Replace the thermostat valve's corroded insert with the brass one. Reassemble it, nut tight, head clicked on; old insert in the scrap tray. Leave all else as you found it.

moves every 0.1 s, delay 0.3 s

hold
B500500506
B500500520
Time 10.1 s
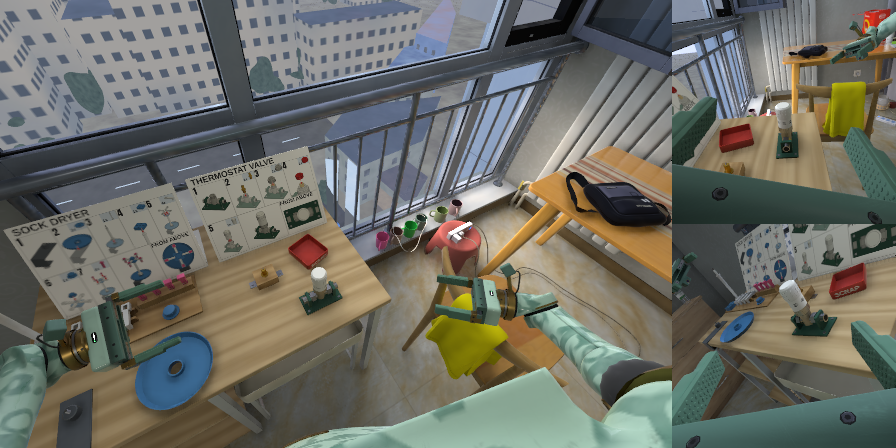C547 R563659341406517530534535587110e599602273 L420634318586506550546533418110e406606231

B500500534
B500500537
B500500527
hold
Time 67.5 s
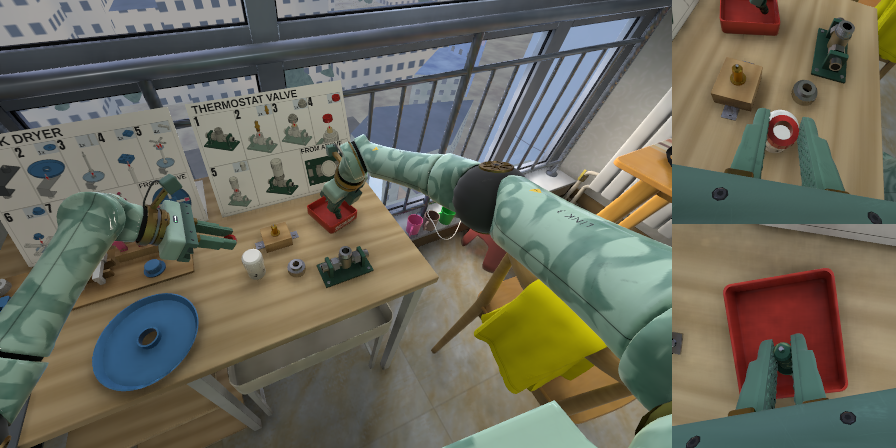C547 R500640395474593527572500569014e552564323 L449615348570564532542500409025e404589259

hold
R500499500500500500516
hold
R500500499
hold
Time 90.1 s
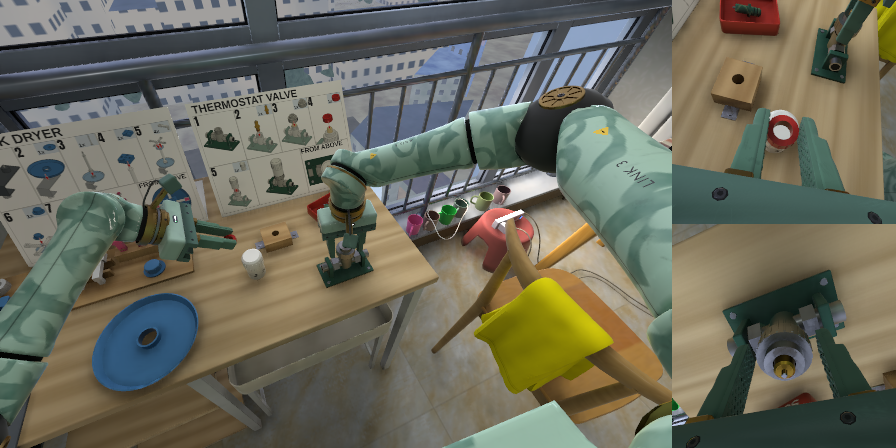C547 R507632351500600500407500463049e566542328 L449615348570564532542500409025e404589259

R501500499500521500490
R500500499500536500490
R500500499500549500500
R500500499500555501500
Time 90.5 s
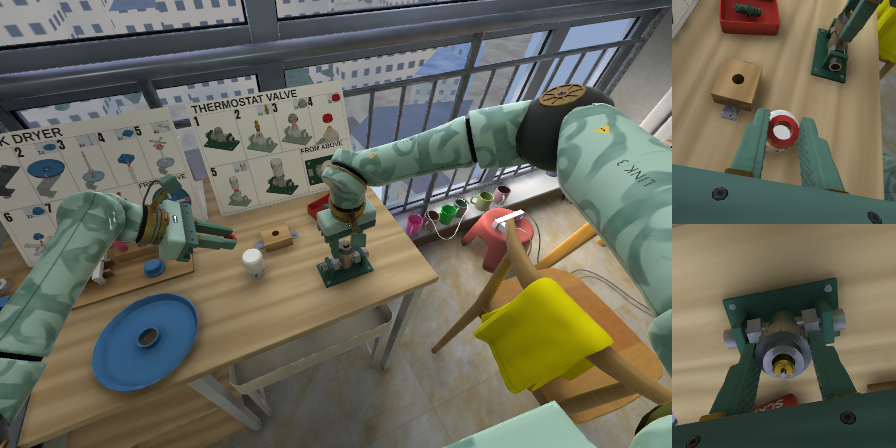C547 R506632351500600500406500467041e566542328 L449615348570564532542500409025e404589259

R500500499500557501500
R500500499500556501500
R499500499501557501500
R499500499501556501500
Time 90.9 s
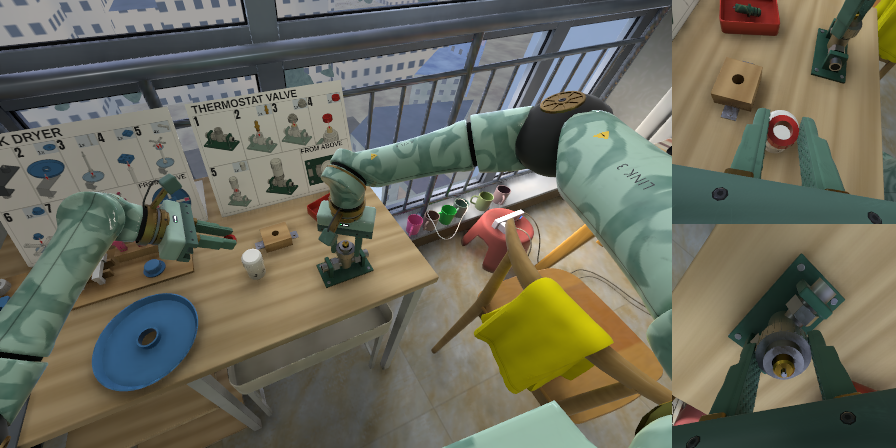C547 R507632351500600500408500539041e567544327 L449615348570564532542500409025e404589259

R499500499501556501500
R499500500501557501500
R499500500501556501500
R498500500502556501500
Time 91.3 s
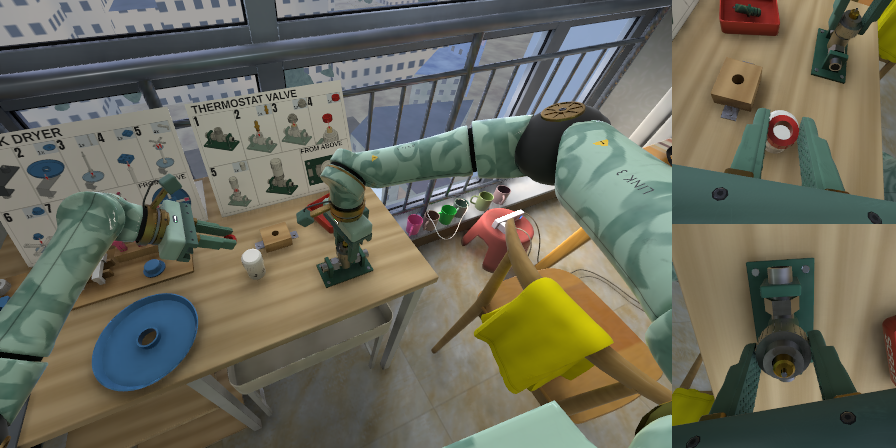C547 R507632351501600499465501594041e568547327 L449615348570564532542500409025e404589259

R498500500502557501500
R498500501502557501500
R498500501502557501500
R499500501502556501500
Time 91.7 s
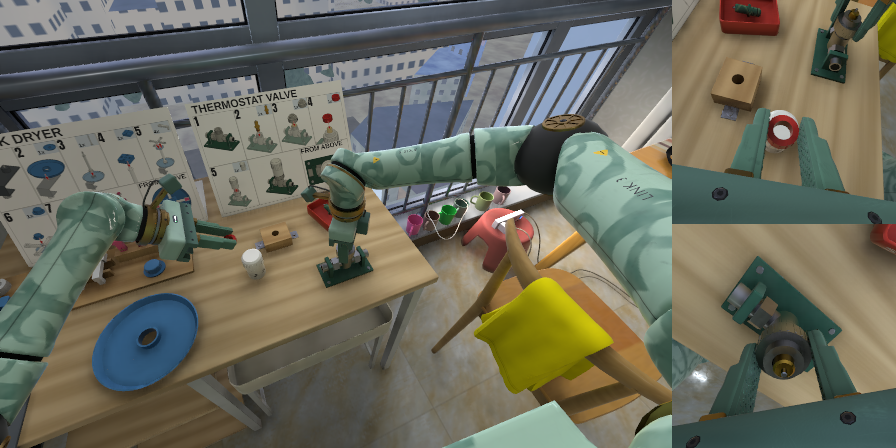C547 R507632351501600499544501590041e569551326 L449615348570564532542500409025e404589259

R499500501502556500500
R499500501501557500500
R499500501501557500500
R499500501501556500500
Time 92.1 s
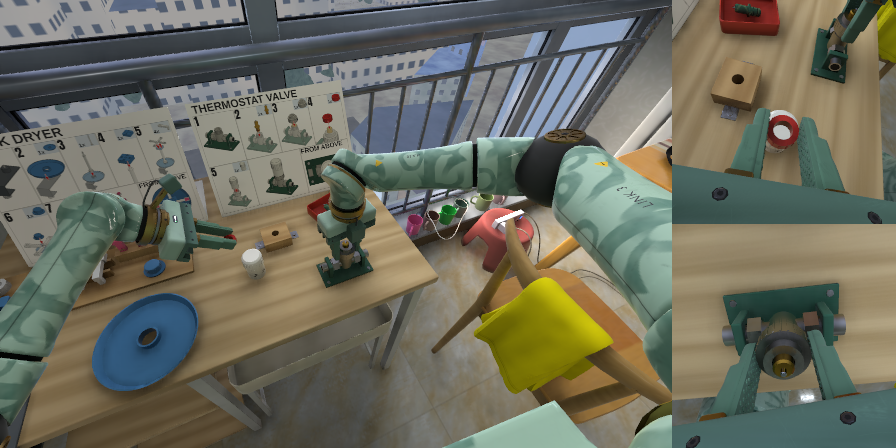C547 R507632351500600499595500530041e571555325 L449615348570564532542500409025e404589259

R500500501501556500500
R500500501501556500500
R500500501501556500500
R500500501501556500500
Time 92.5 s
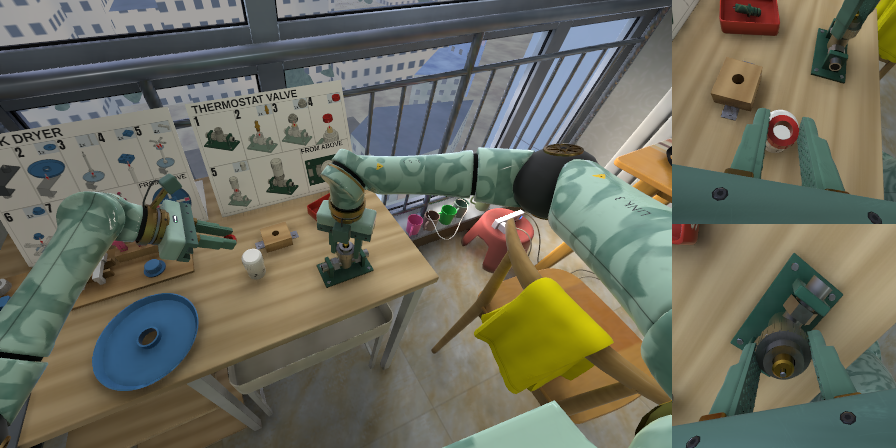C547 R506632351500600499587500451041e571559324 L449615348570564532542500409025e404589259

R500500501501556500500
R500500500501557501500
R500500500501556501500
R500500500501552500500
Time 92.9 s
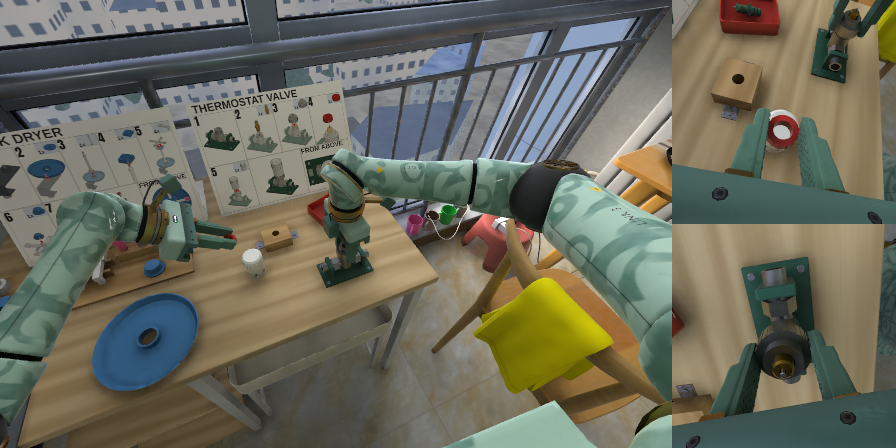C547 R506632351500600499525499403041e571564322 L449615348570564532542500409025e404589259

R500500500501545500500
R500500499501531500500
R501500499501514500500
hold
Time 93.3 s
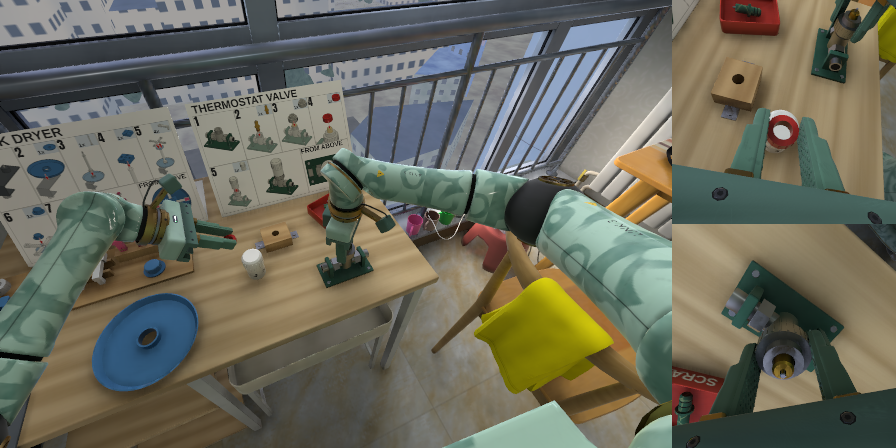C547 R506633351500600499453499412041e571569321 L449615348570564532542500409025e404589259

R500500499501500500500
hold
R500500499501500500513
hold
hold
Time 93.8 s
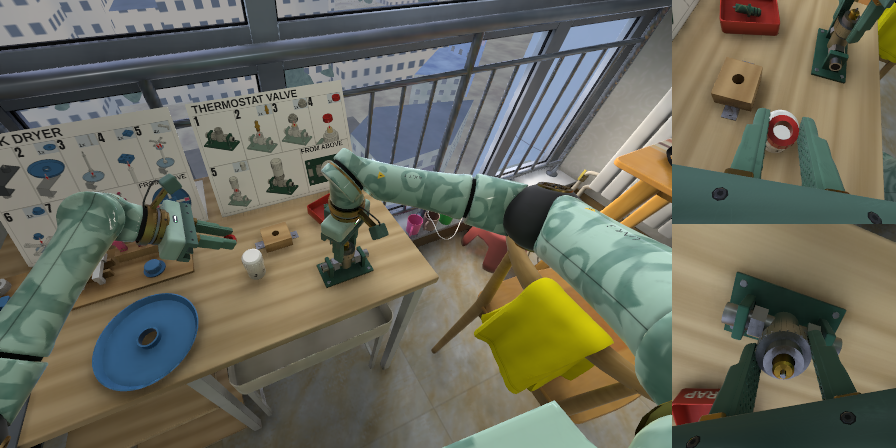C547 R506633351500600499442499419041e571570320 L449615348570564532542500409025e404589259

hold
R501499500500499500500
R501499500500485500500
R500499500500464500500
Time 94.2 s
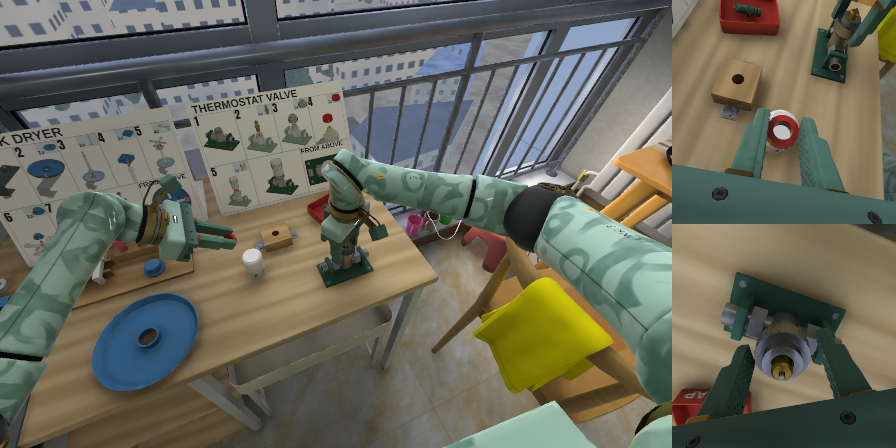C547 R506633351500600500442500419054e571570320 L449615348570564532542500409025e404589259

R500499500500450499500
R500499499500446499500
R500499499500445500500
R500499500500445500500
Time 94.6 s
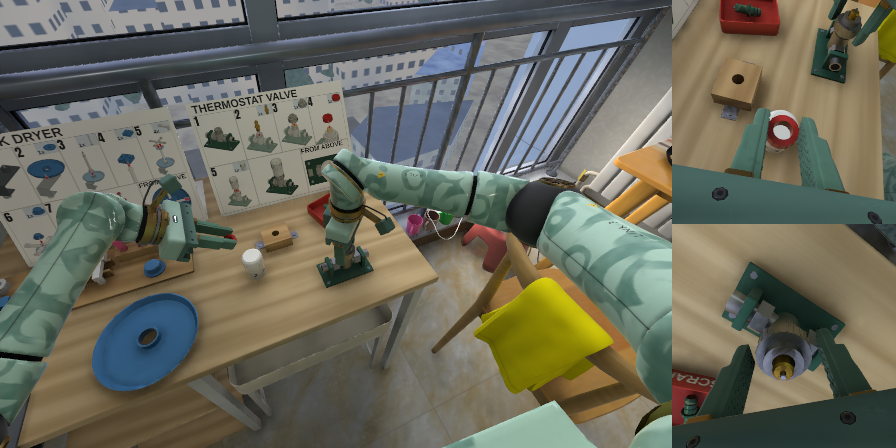C547 R506633351500600500481500402054e571567321 L449615348570564532542500409025e404589259

R500499500500444500500
R500500500500444499500
R500499500500445499500
R500499499500445500500
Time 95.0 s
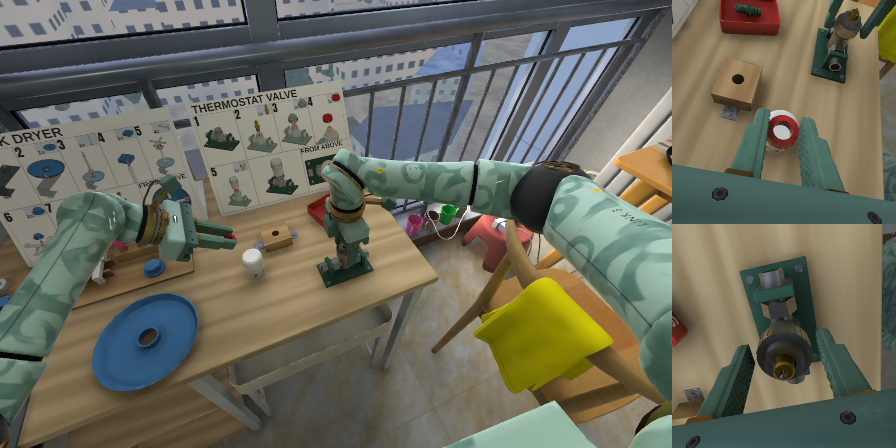C547 R506633351500600500557500418054e571562323 L449615348570564532542500409025e404589259

R500499499499445500500
R501499500500444499500
R500499500500444499500
R500500499500444500500
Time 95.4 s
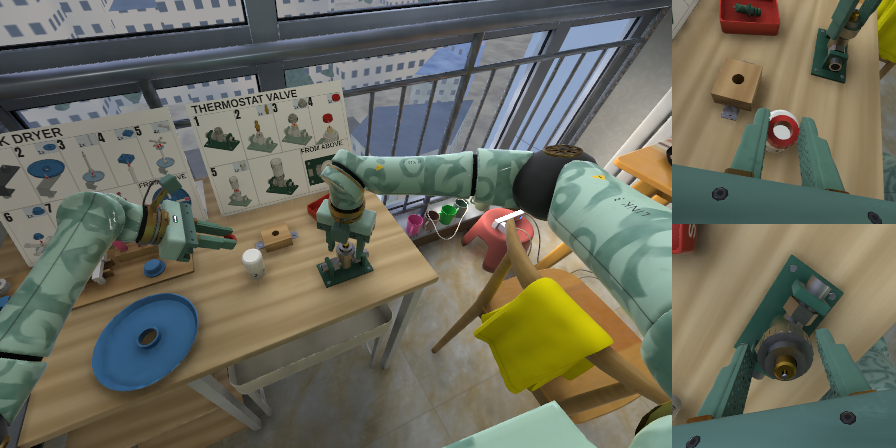C547 R507633351500600500599500484054e571558325 L449615348570564532542500409025e404589259

R500499500500445500500
R501499500500444500500
R500499499499444499500
R500499499500444499500
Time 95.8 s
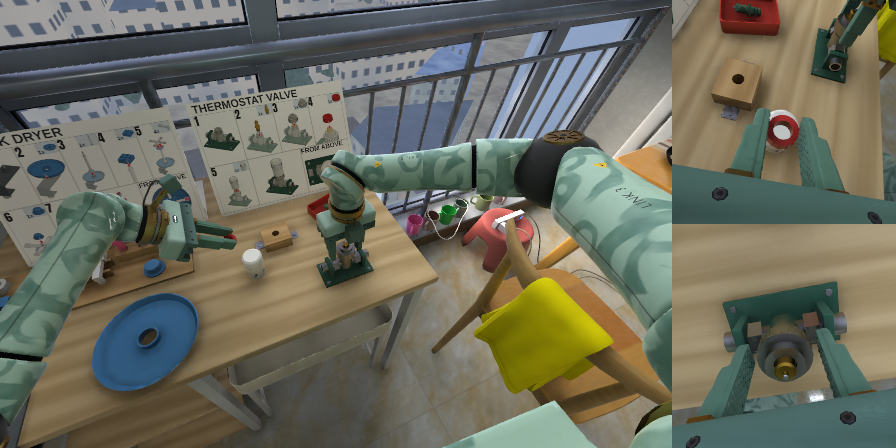C547 R507633351500600500580500559054e570553326 L449615348570564532542500409025e404589259

R500499500500445500500
R500499500500445500500
R500500500499445499500
R500499500500445499500
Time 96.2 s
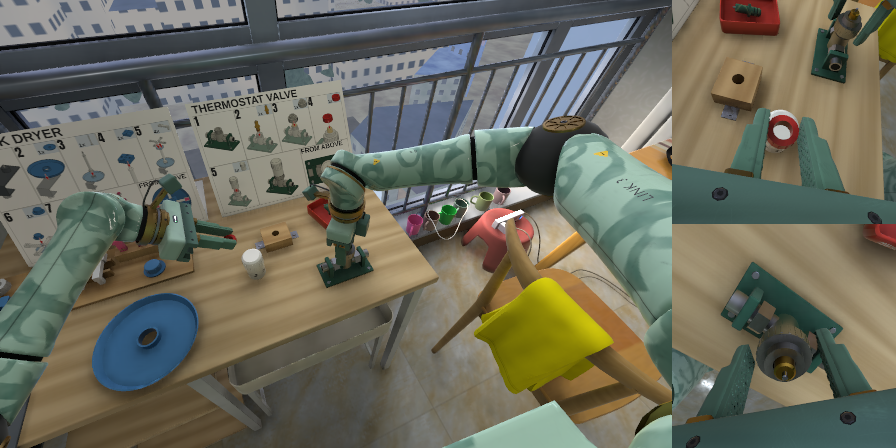C547 R507632351500600500513500599054e569549326 L449615348570564532542500409025e404589259

R500499499500445499500
R500499499500445500500
R500500500499444499500
R501500500499445499500
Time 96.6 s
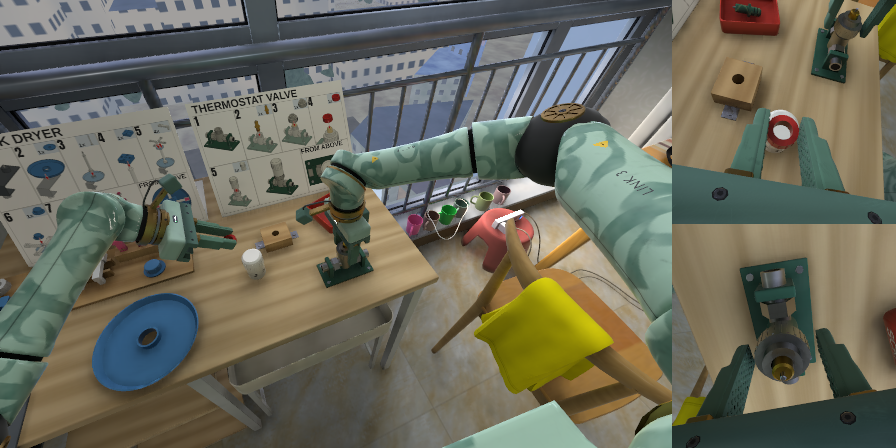C547 R506632351500600500439500579054e568546327 L449615348570564532542500409025e404589259

R500499500500445499500
R500499499500445500500
R500499499500450500500
R500499500500462500460
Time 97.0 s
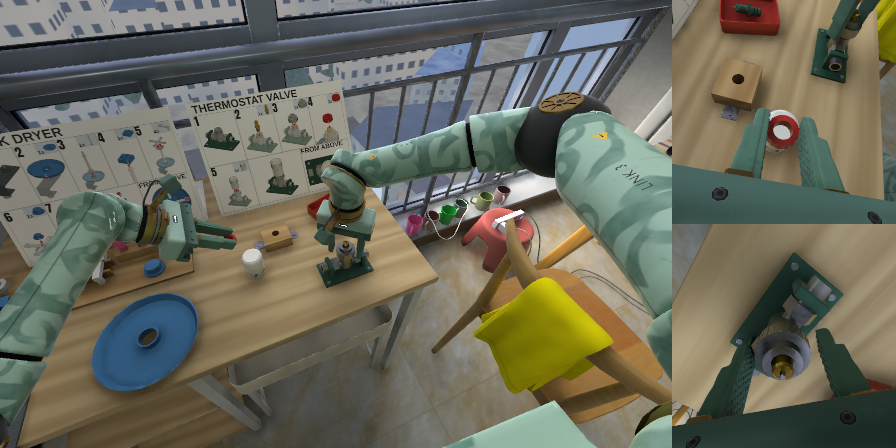C547 R507633351500600500401500511054e566543327 L449615348570564532542500409025e404589259

R500500499500477499460
R500500500500490499460
R500500500500506500490
R500500500500522500490
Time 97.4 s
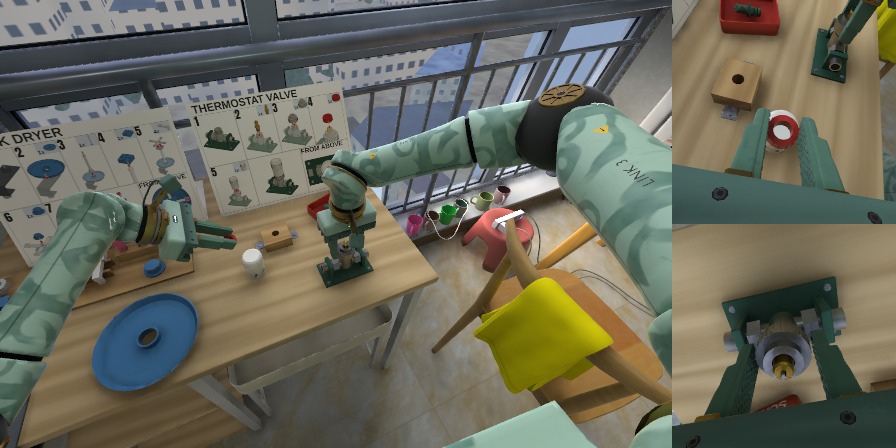C547 R506633351500600500410500456041e565541328 L449615348570564532542500409025e404589259

R500500500500537500490
R500500500500548500500
R500500499500554501500
R500500499500557501500
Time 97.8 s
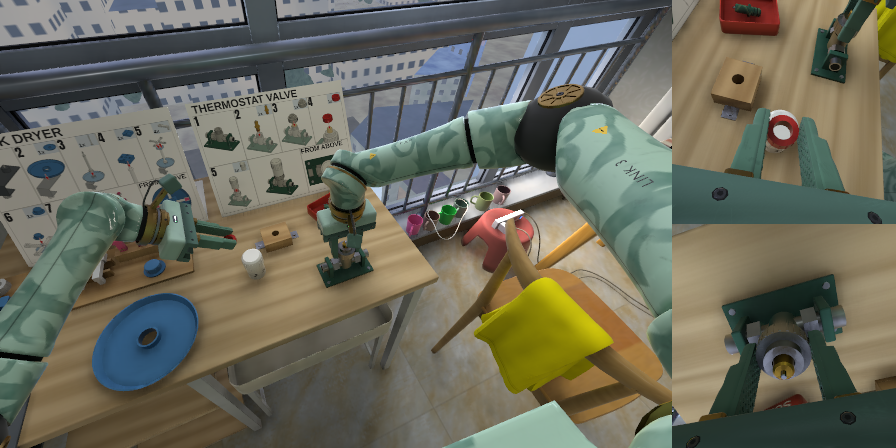C547 R506633351500600500402500481041e565542328 L449615348570564532542500409025e404589259

R500500499500556501500
R499500500501556501500
R499500500501556501500
R499500500501556501500
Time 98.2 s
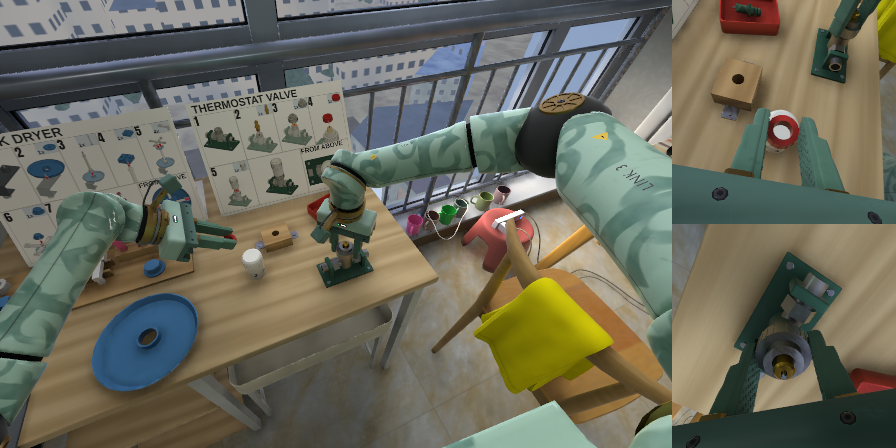C547 R507633351500600500417501556041e567545327 L449615348570564532542500409025e404589259

R499500500501557501500
R499500500502556501500
R499500500502557501500
R499500500502556501500
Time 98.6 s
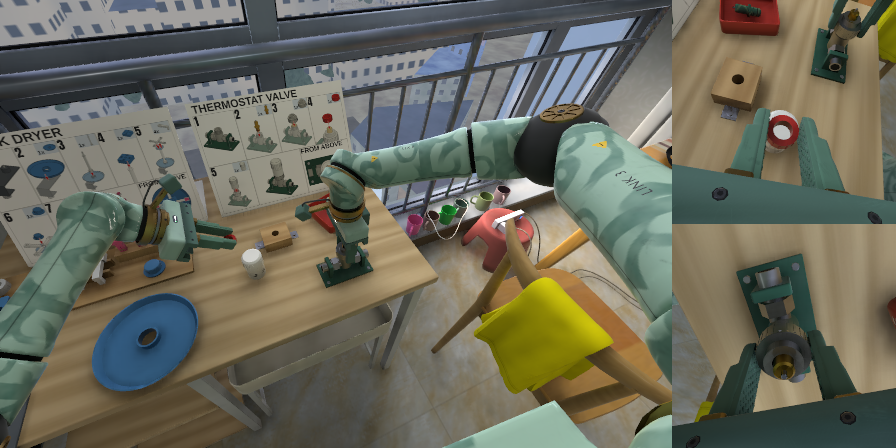C547 R507633351501600499483501599041e568548327 L449615348570564532542500409025e404589259

R499500500502556501500
R499500501501556501500
R499500501501556501500e503513497
R499500501501557500500
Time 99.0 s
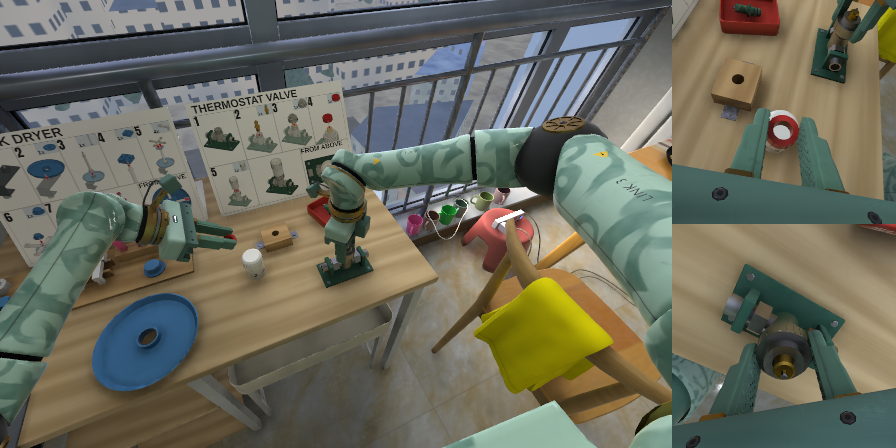C547 R507633351500600499560500580041e569551326 L449615348570564532542500409025e404589259

R499500501501556500500
R499500501501557501500
R499500501501556501500
R500500501501557501500
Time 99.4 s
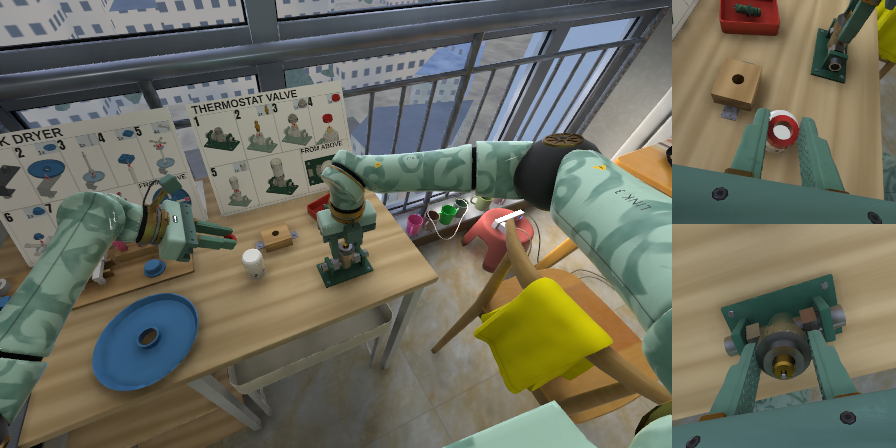C547 R506633351500600499599500512041e570556325 L449615348570564532542500409025e404589259

R500500501501556501500
R500500501501557501500
R500500501501557501500
R500500500501557501500
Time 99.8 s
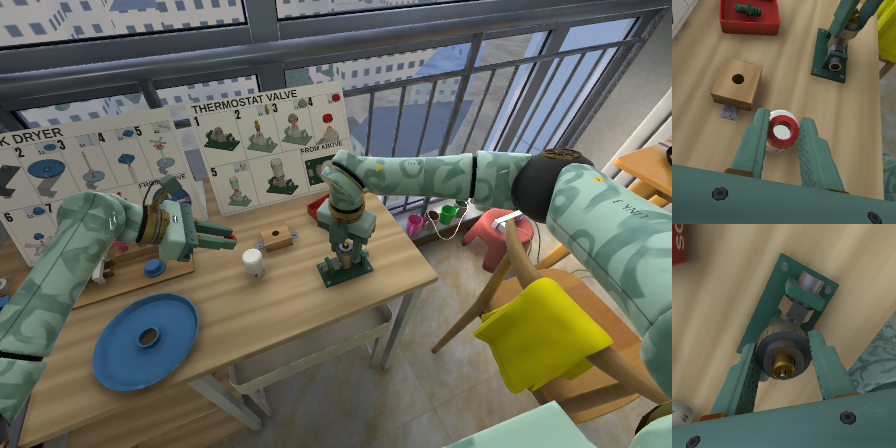C547 R507633351500600499578499437041e571561324 L449615348570564532542500409025e404589259

R500500500501556501500
R500500500501556501500
R500500500501552500500
R500500500501546500500
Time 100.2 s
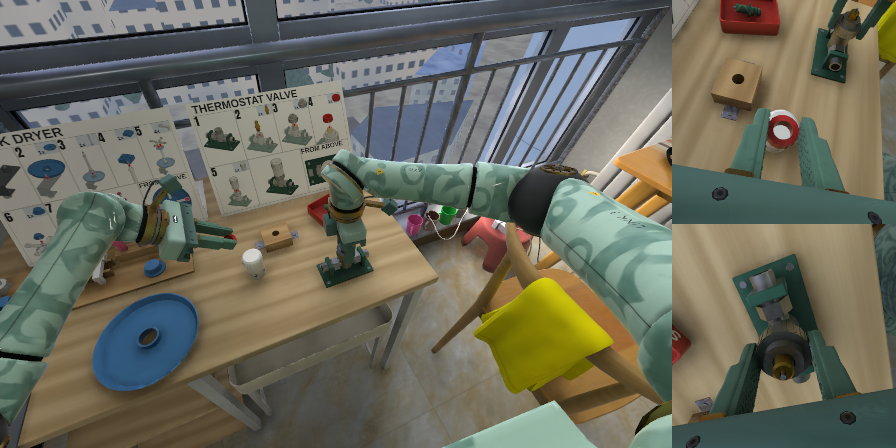C547 R507633351500600499507499400041e571566322 L449615348570564532542500409025e404589259

R500500500501532500500
hold
R500500499501503500500
hold
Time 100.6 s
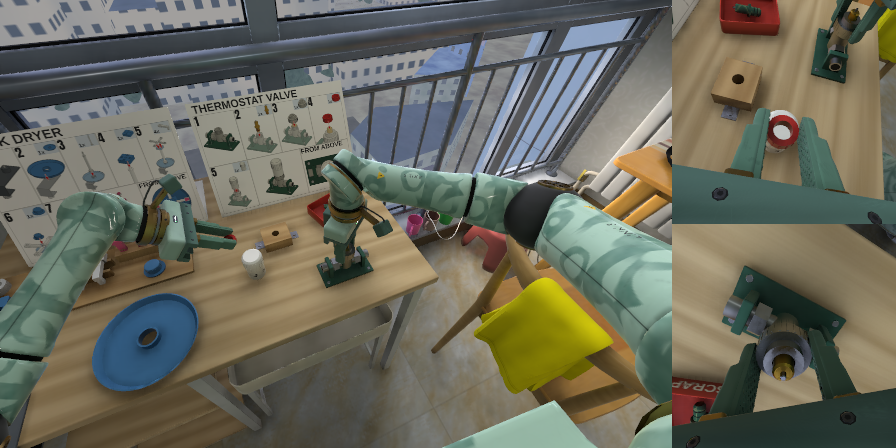C547 R506633351500600499446499416041e571570320 L449615348570564532542500409025e404589259

R500500499501500500513
hold
hold
hold
hold
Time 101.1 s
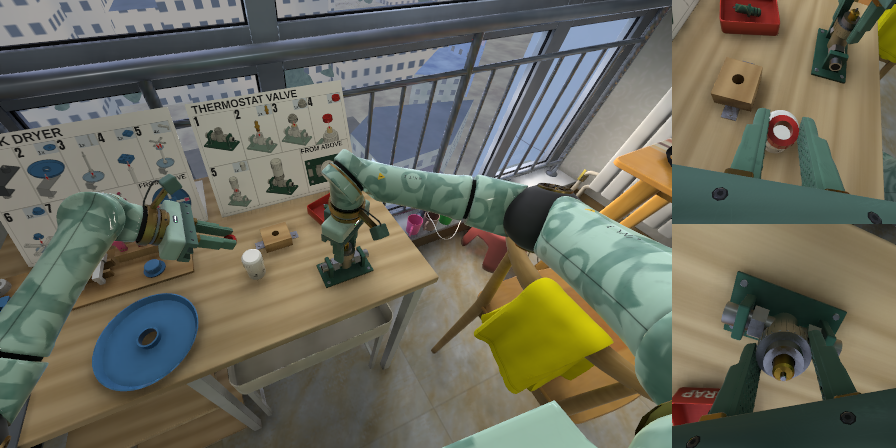C547 R506633351500600500444499417054e571570320 L449615348570564532542500409025e404589259

R500499500500486500500
R500499500500465499500
R501499500500450499500
R501499500500445499500
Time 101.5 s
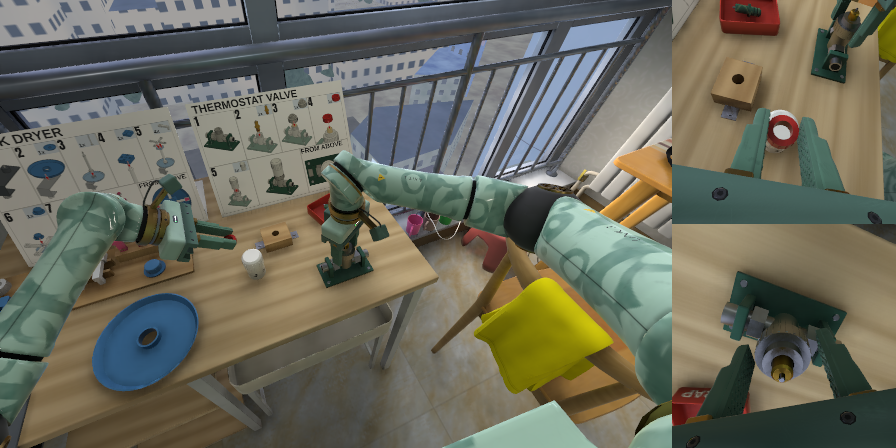C547 R506633351500600500450500413054e571570320 L449615348570564532542500409025e404589259

R500499499499444500500
R500499499499445500500
R500499500500445500500
R500499500500445499500
